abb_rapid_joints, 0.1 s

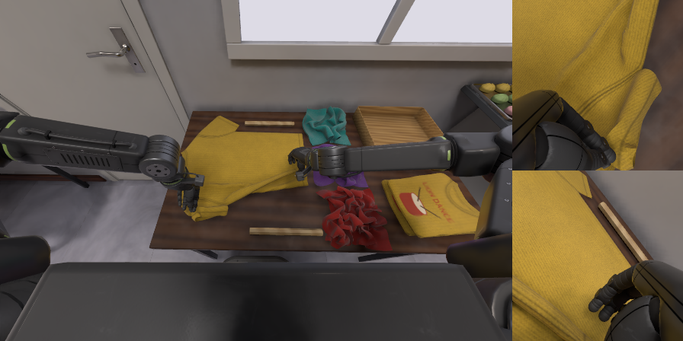R joints 89 52 -120 125 -153 50 -100, 458 -139 796, 4 1 -100, 93 36 4, 33, tips 13 17 105, 18 63 105, 3 63 106, -11 63 102, -23 65 92. L joints 108 55 -130 138 81 -66 74, 290 185 833, -64 7 -77, -76 8 64, 0, tips 11 -40 104, 18 -39 104, 5 -47 108, -11 -38 102, -23 -40 91. Torso joints 655. Base. Head 0 58. Camera 122 0 1310, 53 0 -85, 0 -100 0
T_ROB_R: MoveAbsJ [89.0,52.3,-119.7,125.1,-152.8,50.2,-100.1], vmax, fine, tool0;
T_ROB_R: g_MoveTo 33.0;
T_ROB_R: Set_thumb [12.8,17.0,104.5];
T_ROB_R: Set_index [18.0,62.5,105.2];
T_ROB_R: Set_middle [3.1,62.5,105.6];
T_ROB_R: Set_ring [-10.7,63.1,102.0];
T_ROB_R: Set_little [-23.2,64.7,91.8];
T_ROB_L: MoveAbsJ [108.2,55.1,-130.3,137.8,80.7,-66.3,74.1], vmax, fine, tool0;
T_ROB_L: g_MoveTo 0.0;
T_ROB_L: Set_thumb [11.3,-40.0,103.5];
T_ROB_L: Set_index [17.7,-38.7,104.3];
T_ROB_L: Set_middle [5.1,-46.5,107.7];
T_ROB_L: Set_ring [-10.8,-38.2,101.9];
T_ROB_L: Set_little [-23.3,-40.2,91.5];
Set_torso [654.6];
Set_base [0.0,0.0,0.0];
Set_head [0.1,57.9];

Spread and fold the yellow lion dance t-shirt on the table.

T_ROB_R: MoveAbsJ [88.7,52.6,-119.6,125.7,-153.4,50.6,-99.9], vmax, fine, tool0;
T_ROB_R: g_MoveTo 33.3;
T_ROB_R: Set_thumb [12.9,16.4,104.5];
T_ROB_R: Set_index [17.9,62.7,105.2];
T_ROB_R: Set_middle [2.7,63.1,106.1];
T_ROB_R: Set_ring [-10.6,63.3,102.0];
T_ROB_R: Set_little [-23.1,65.1,91.9];
T_ROB_L: g_MoveTo 0.4;
T_ROB_L: Set_thumb [17.2,-70.8,83.9];
T_ROB_L: Set_index [15.5,-21.9,95.1];
T_ROB_L: Set_middle [4.1,-30.5,100.0];
T_ROB_L: Set_ring [-10.8,-38.1,101.9];
Set_base [0.2,0.0,0.0];
Set_head [0.2,57.8];
